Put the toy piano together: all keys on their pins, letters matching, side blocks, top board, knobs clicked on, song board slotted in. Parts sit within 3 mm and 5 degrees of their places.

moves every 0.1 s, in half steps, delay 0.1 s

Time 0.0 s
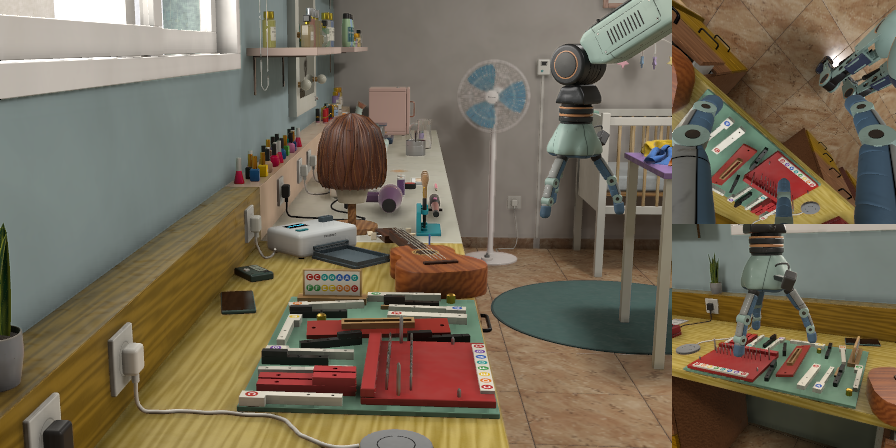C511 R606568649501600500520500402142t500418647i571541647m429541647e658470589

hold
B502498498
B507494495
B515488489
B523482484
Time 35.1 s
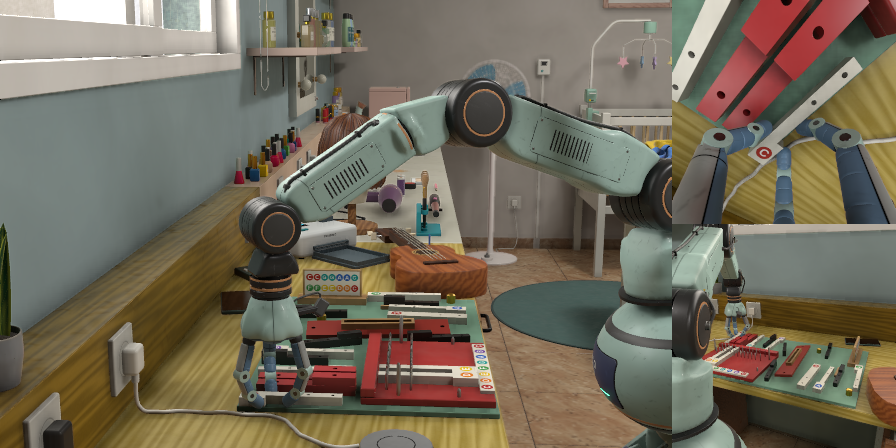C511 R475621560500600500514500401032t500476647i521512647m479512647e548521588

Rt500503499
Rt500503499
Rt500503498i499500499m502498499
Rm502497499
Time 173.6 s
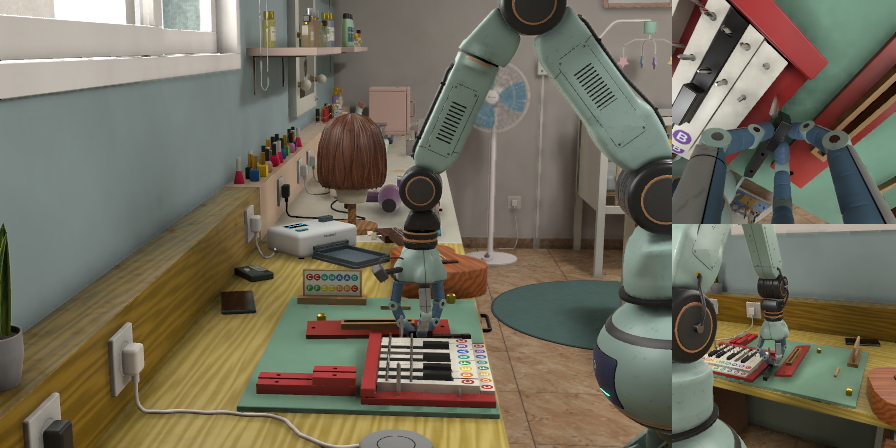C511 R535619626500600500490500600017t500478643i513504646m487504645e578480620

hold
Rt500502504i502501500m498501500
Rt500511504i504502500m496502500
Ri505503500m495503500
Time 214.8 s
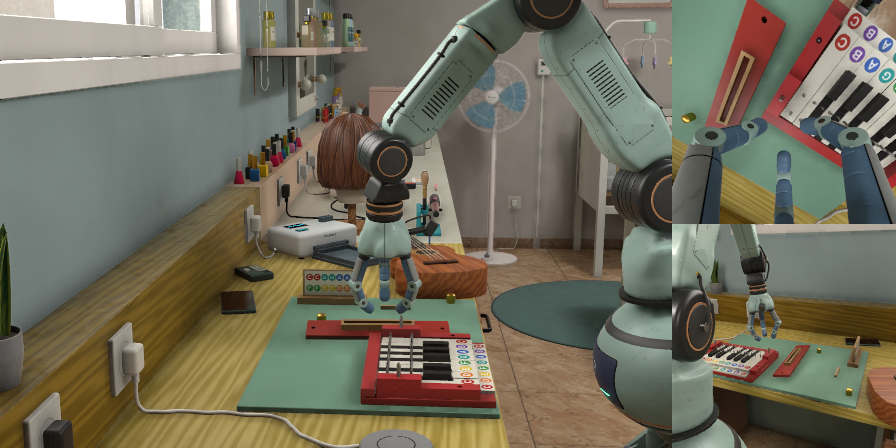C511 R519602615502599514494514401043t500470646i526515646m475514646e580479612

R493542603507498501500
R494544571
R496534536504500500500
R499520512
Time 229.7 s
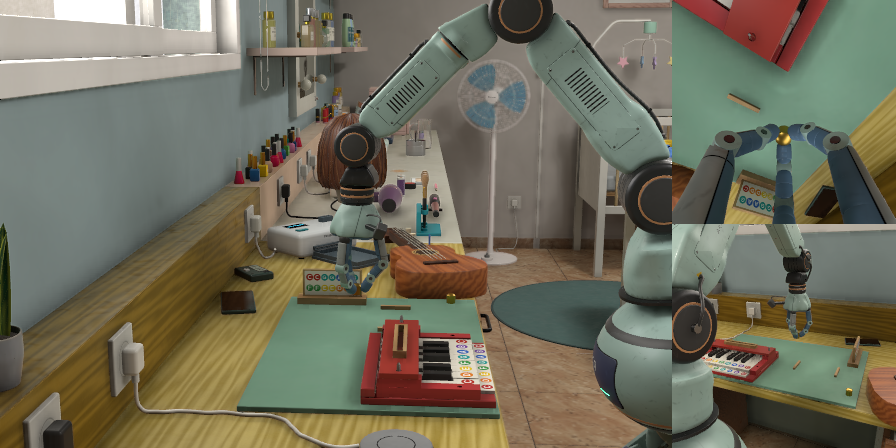C511 R510601636499600500400499510012t500485646i512507646m488507646e574483624

R571500420
R561502430
R542510451
R521516476
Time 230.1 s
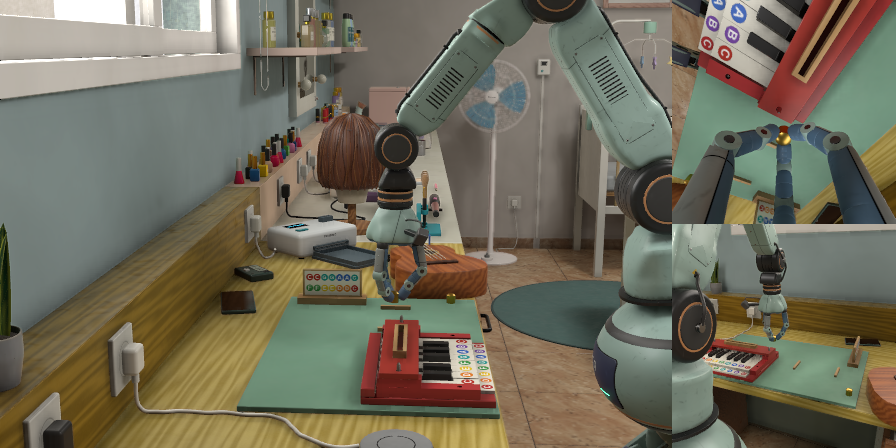C511 R525601620499600500400499510012t500485646i512507646m488507646e585475618

R507512492
hold
hold
hold
hold
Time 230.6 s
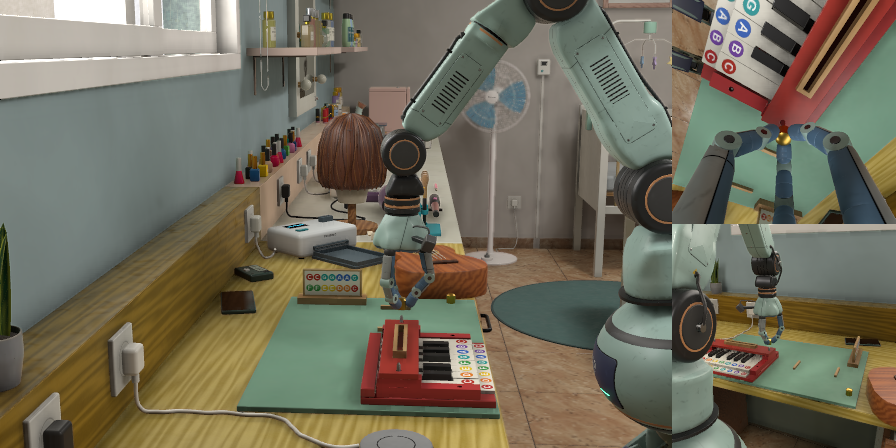C511 R526603618500600500400500510012t500485646i512507646m488507646e585475617

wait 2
R500506500502500495500i484490490m516489489
R500512500503500492500
R499512498503500494500
R499510498
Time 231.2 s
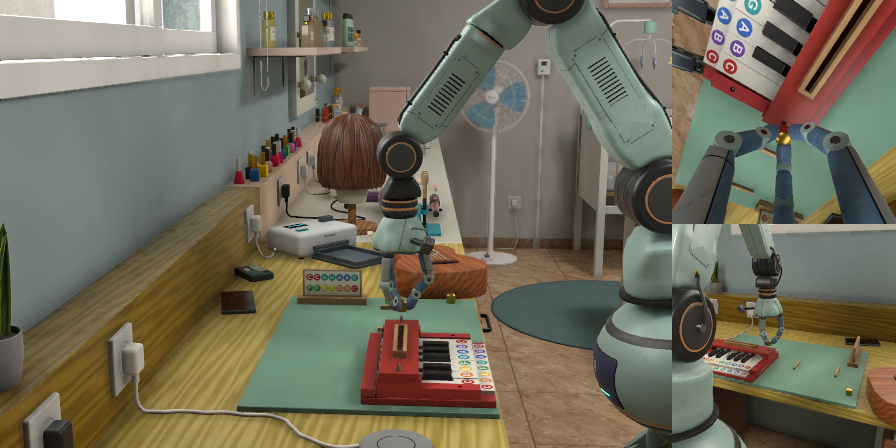C511 R526604618503600501401503510012t500485646i512507646m488507646e583476617

R500508500
R500508500
R500508500
R500508500
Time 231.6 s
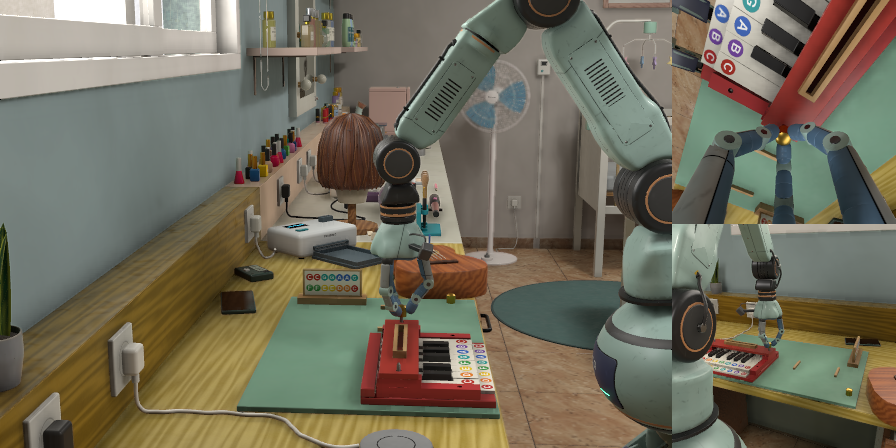C511 R526606618504600502401504510012t500485646i512507646m488507646e581478616

hold
hold
hold
R500502500t500523486i474484480m526483480
R500504500t500533475i463478464m537478463
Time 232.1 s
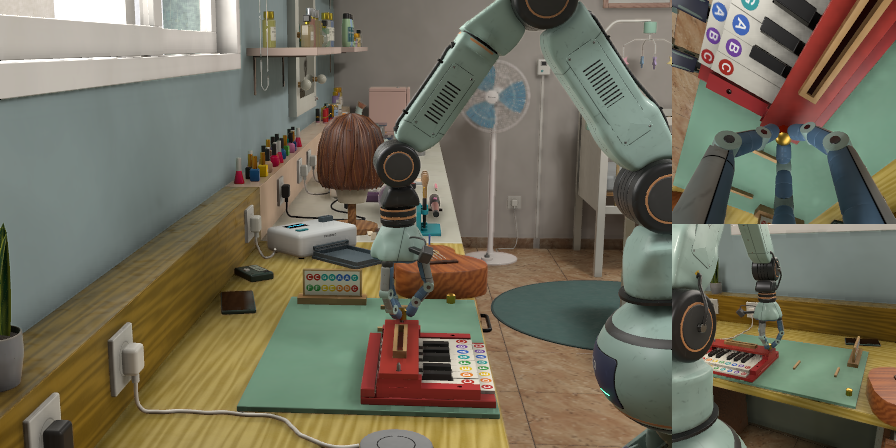C511 R526607618504600502401504510012t500485646i512506646m488507646e580478616

R500506500t500533475i463478463m537477462
R500508500i463478463
R500510500
R498512501
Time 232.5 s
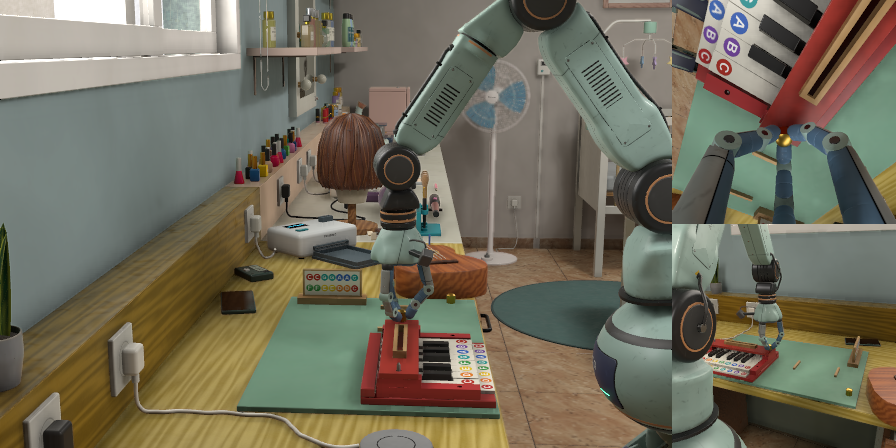C511 R526608618504600502401504510010t500487645i511507645m489507645e580479616

R500514500
R500518500
R500522500
R500526500t500532477i463479463m538479463
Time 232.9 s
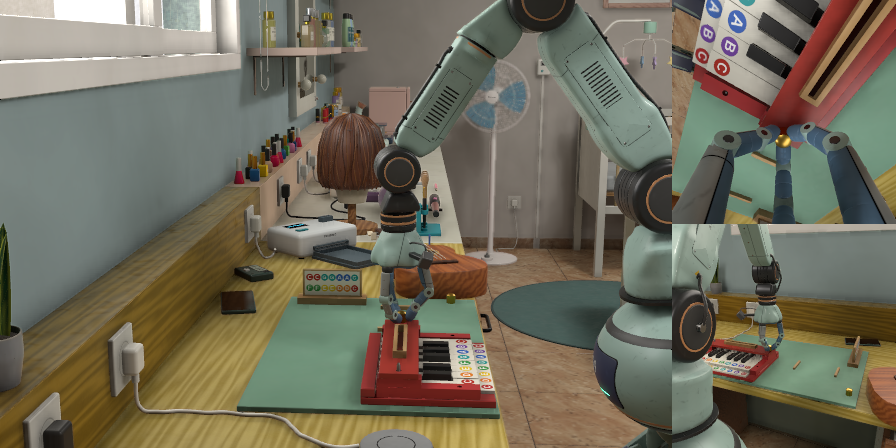C511 R526609618504600502401504510010t500486645i511506644m489506645e579479616

R500526500
hold
R500518500
R500510500
R500506500
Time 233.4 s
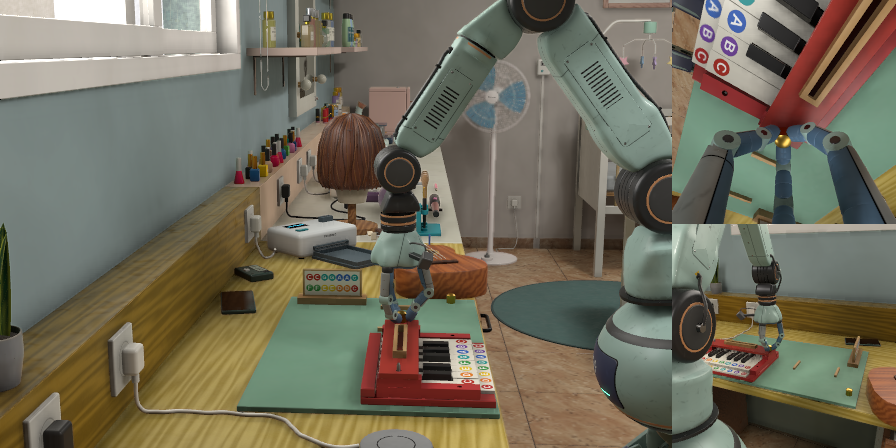C511 R526609618504600502401504510010t500486645i511506644m489506645e579479616

R500500500
R500498500
R500496500
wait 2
Rt500518491i478487485m522487485
Rt500499500i499500500m501500500
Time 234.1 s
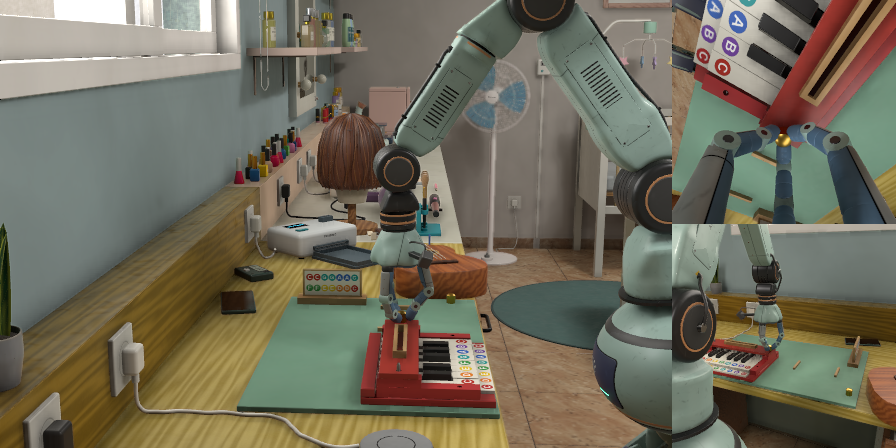C511 R526609618504600502401504510010t500486645i511506644m489506645e579479616

Rt500498500i501501500m499501500
Rt500497499i503502499m497502499
Rt500498499m498501499
hold
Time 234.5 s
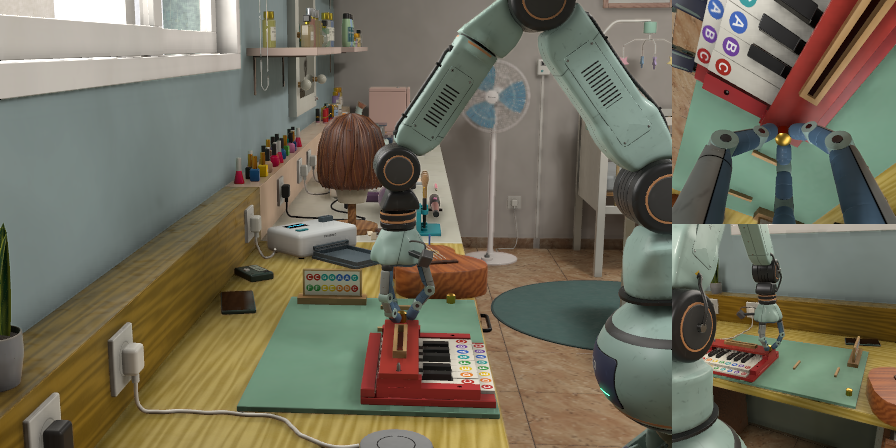C511 R526609618504600502401504510016t500483645i514507645m486508646e579479616

Ri502501500m498501500
Rt500498501i503502501m497502501
R500498500m497502501
R500494500t500497501i503502501m497502501
R500492500t500498501i502501501
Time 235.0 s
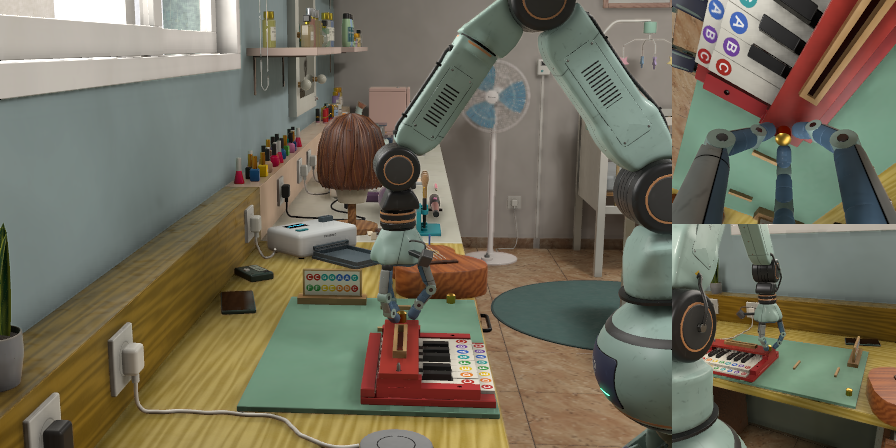C511 R526608618504600502401504510024t500480646i517510645m483510646e580479616

R500490500
R500492500i501501501
R500496500
hold
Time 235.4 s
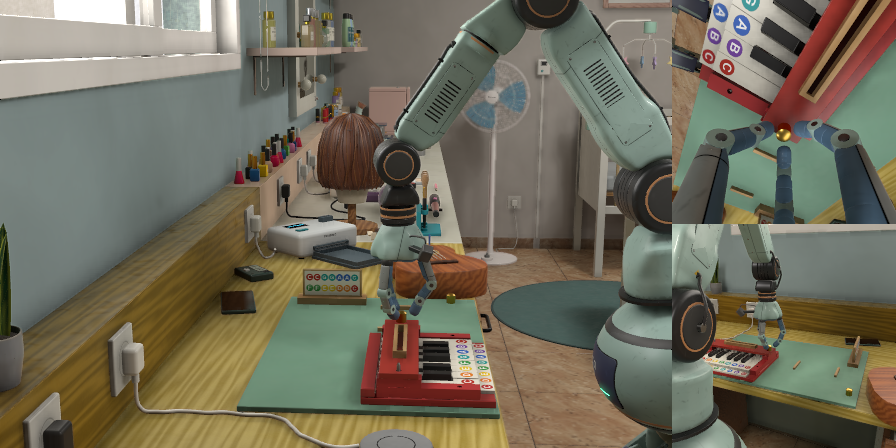C511 R526606618504600502401504510027t500478646i519511646m481511646e581478616

hold
R501482502
R505468509500506500500
R517470536500522500500
R530482566501540502500
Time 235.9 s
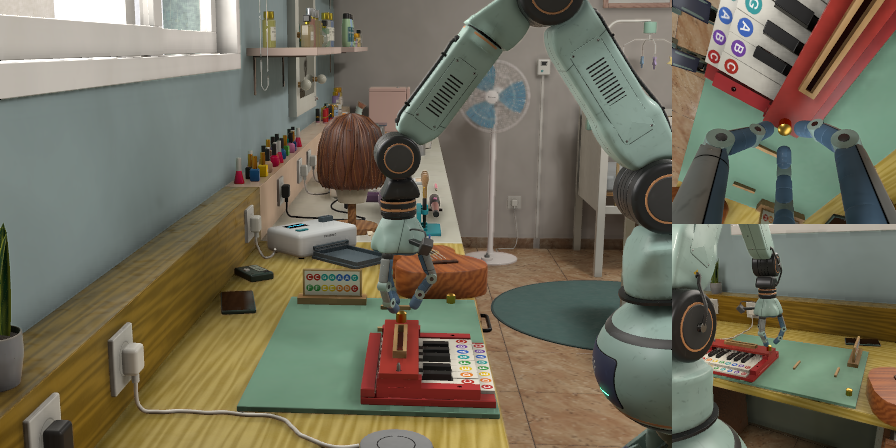C511 R527603619504600502401504512028t500478646i519511647m481511646e583476617

R541492592501558502500
R548498606501568502500
R554500612504572503500
R555500614504574503500
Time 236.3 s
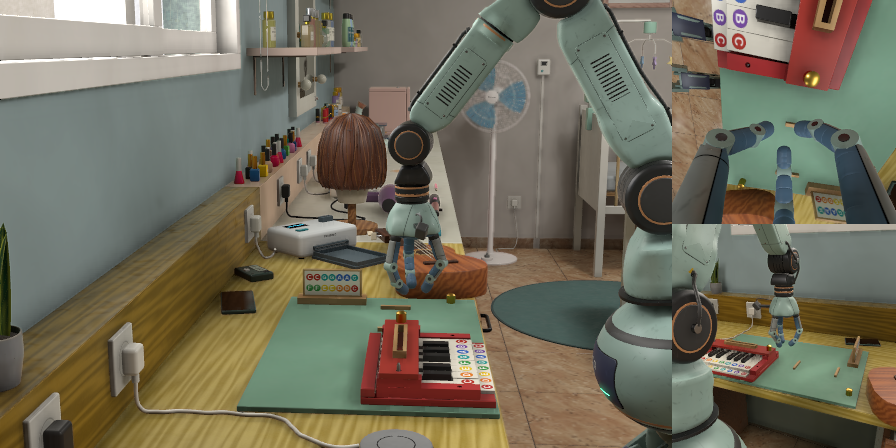C511 R535600637503600500413503549028t500478646i519511647m481511646e590473622

R552500613501572502500
R552502613501572502500
R553506615503574501500
R552516613503572501500
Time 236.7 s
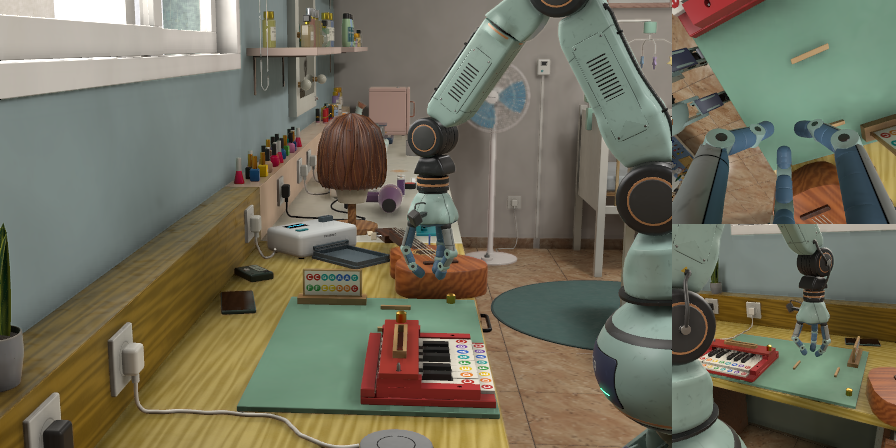C511 R546600662501600499452501588028t500478646i519511647m481511646e593473629

R548542606503566501500
R541564592501558502500
R528560562500540500500
R514538531502520499500
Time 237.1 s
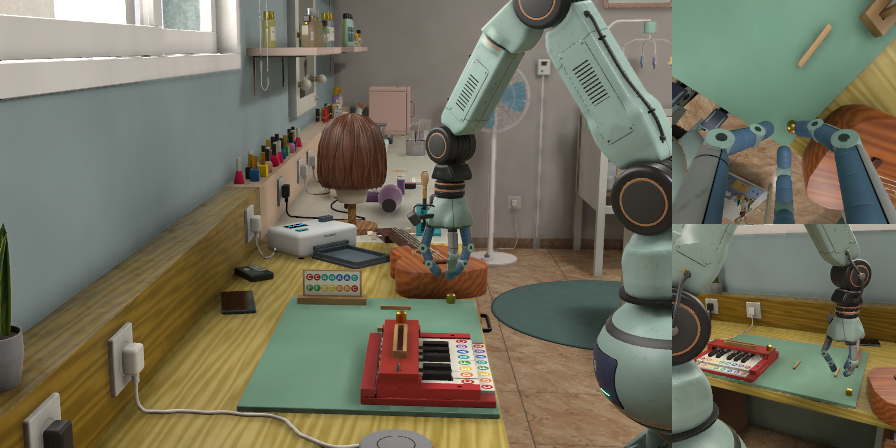C511 R556609685500600499501501600028t500478646i519511647m481511646e590478642

R506518511
R501506502
hold
hold
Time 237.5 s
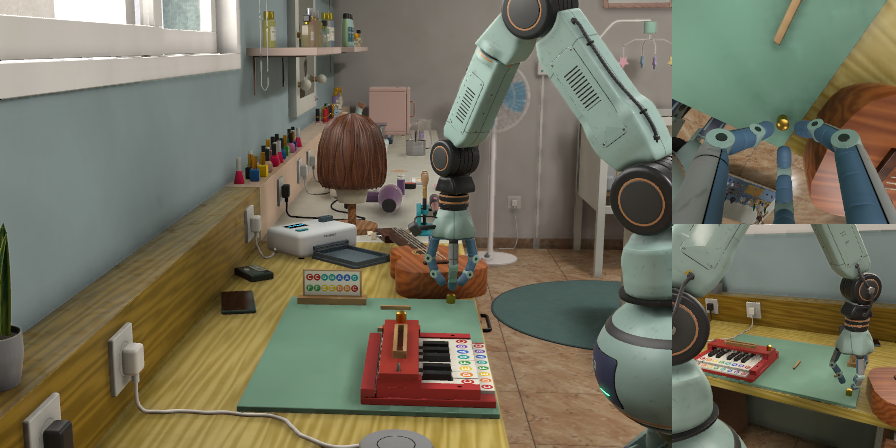C511 R558614689500600500510500600028t500478646i519511647m481511646e588481647

hold
hold
hold
R499508498
R498514496
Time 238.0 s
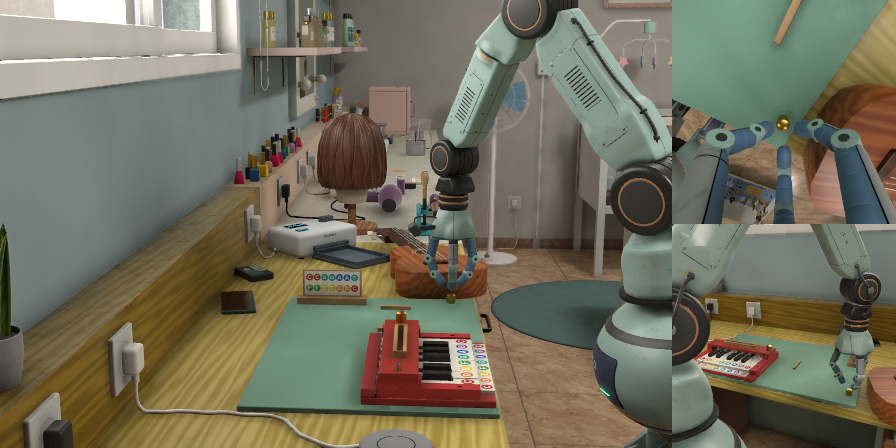C511 R558614689500600500510500600028t500478646i519511647m481511646e588480646

R499520498
R500522500
R500522500
R500518500
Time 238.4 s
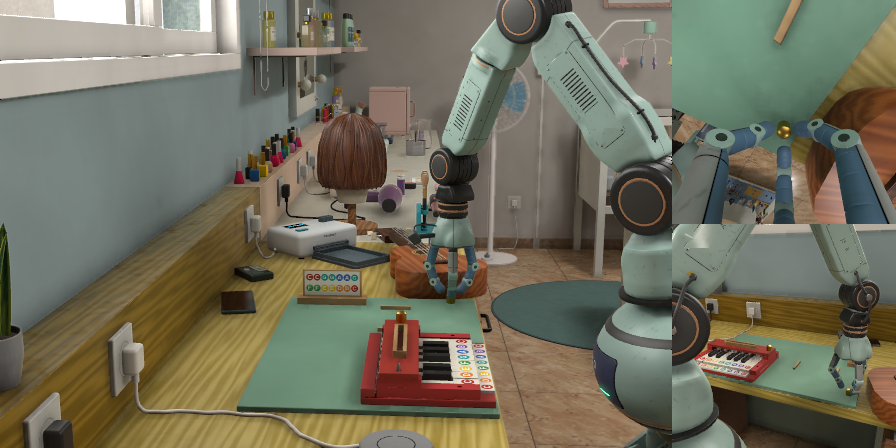C511 R558618688500600500509500600028t500478646i519511647m481511646e586482648

R500512500
R499508498
hold
hold
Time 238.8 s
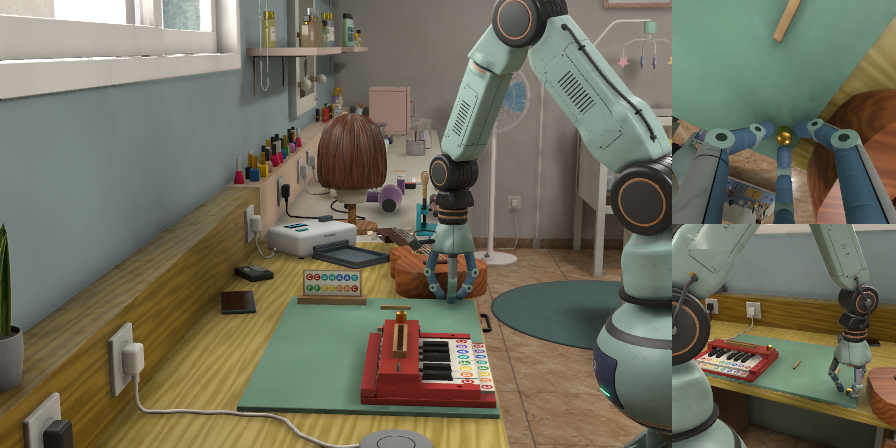C511 R558621688500600500510500600028t500478646i519511647m481511646e584484650

hold
Rt500505500i496497500m503498500
hold
Rt500505500i496497500m504498500
Rt500505500i495498500m504498500
Rt500504500i495498500m504498500
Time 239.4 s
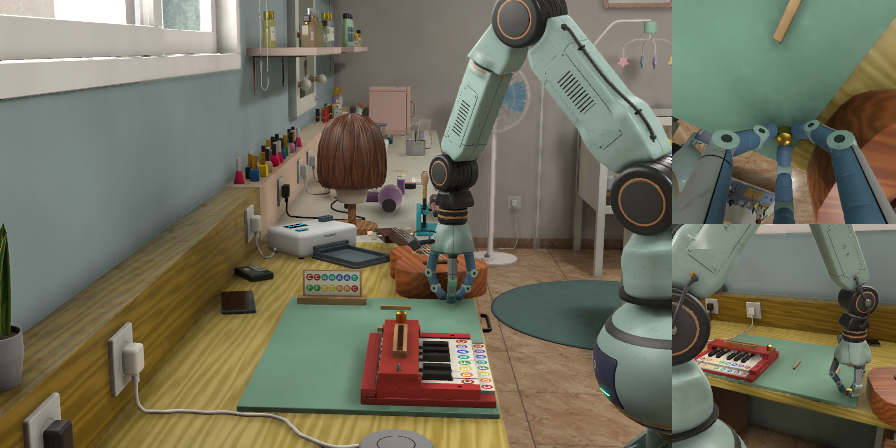C511 R558621688500600500510500600019t500483646i516509647m484509646e584484650

Rt500505500i495497500m504498500
Rt500503498i495497497m504497498
Rt500508495i488493492m511493493
Rt500514492i482489488m518490488
